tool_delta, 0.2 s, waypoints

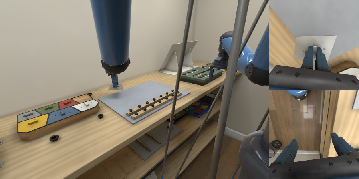R 471 276 731, 0 100 0, -78 0 62, 94. L -136 281 790, 0 100 0, -9 0 -100, 12. Base. Camera 364, -2 38 93, 100 6 0

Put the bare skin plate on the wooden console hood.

R500499500500499499500 L448533500500500580488 B500500500
